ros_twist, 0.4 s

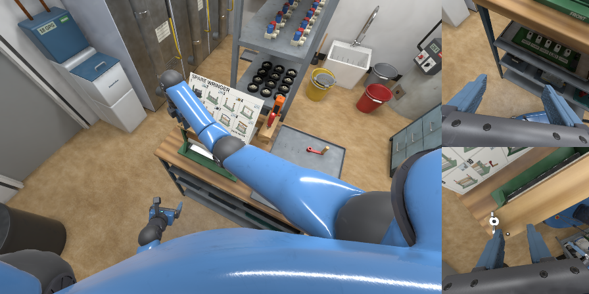R 619 73 1109, 0 -1 -100, -85 -53 0, 40. L 333 193 888, 66 -13 -74, -27 -96 -8, 94. Base. Camera 95 -10 1748, 50 -8 -86, -16 -99 0

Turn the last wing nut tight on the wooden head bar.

right_twist: {linear: {x: 0.082, y: -0.062, z: -0.002}, angular: {x: 0.00, y: 0.00, z: 0.00}}
right_gripper: {position: 0.040}
left_twist: {linear: {x: 0.000, y: 0.000, z: 0.000}, angular: {x: 0.00, y: 0.00, z: 0.00}}
left_gripper: {position: 0.094}
cmd_vel: {linear: {x: 0.000, y: 0.000}, angular: {z: 0.000}}
